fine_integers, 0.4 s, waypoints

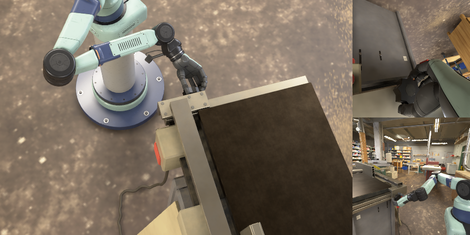R 31 501 813, 46 89 0, -57 30 -76, 49, tips 16 7 125, 22 73 126, 4 69 125, -12 62 122, -28 65 109. Camera 608 890 2295, -29 -23 -93, -72 69 6
3148,50069,81318,-13073,8717,1779,4912,1561,693,12467,2236,7285,12560,414,6924,12529,-1229,6222,12183,-2765,6476,10923

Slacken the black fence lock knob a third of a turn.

3389,49976,81510,-14857,5275,-2192,3335,1867,5469,11167,1986,4206,11478,474,5307,11918,-1231,6214,12185,-2758,6466,10923
